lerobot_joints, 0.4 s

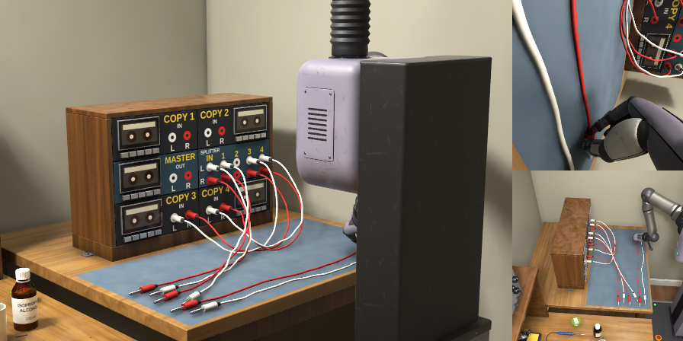R joints 103 43 -6 129 2 84 -60, 295 -373 811, 0 -69 -73, 100 -1 1, 2, tips 12 30 105, 12 53 107, 6 37 63, -8 34 55. Torso joints 824. Base. Camera -802 1023 1334, 71 -68 -19, -69 -72 0
{"j1.pos": 103.5, "j2.pos": 42.7, "j3.pos": -6.0, "j4.pos": 129.0, "j5.pos": 1.8, "j6.pos": 83.9, "j7.pos": -59.9, "grip.pos": 3, "thumb_x.pos": 12.0, "thumb_y.pos": 30.2, "thumb_z.pos": 105.0, "index_x.pos": 12.4, "index_y.pos": 53.3, "index_z.pos": 107.4, "middle_x.pos": 5.7, "middle_y.pos": 37.0, "middle_z.pos": 62.6, "ring_x.pos": -8.3, "ring_y.pos": 33.8, "ring_z.pos": 55.3, "t1.pos": 823.9, "forward.pos": 0.0, "left.pos": 0.0, "turn_left.pos": 0.0}

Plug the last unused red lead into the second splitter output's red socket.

{"j1.pos": 108.0, "j2.pos": 43.0, "j3.pos": -8.2, "j4.pos": 131.7, "j5.pos": 2.2, "j6.pos": 82.8, "j7.pos": -61.2, "grip.pos": 0, "thumb_x.pos": 15.4, "thumb_y.pos": 55.8, "thumb_z.pos": 91.5, "index_x.pos": 18.7, "index_y.pos": 20.2, "index_z.pos": 90.8, "middle_x.pos": 5.7, "middle_y.pos": 37.1, "middle_z.pos": 57.9, "ring_x.pos": -8.3, "ring_y.pos": 33.8, "ring_z.pos": 51.8, "t1.pos": 825.2, "forward.pos": 0.0, "left.pos": 0.0, "turn_left.pos": 0.0}
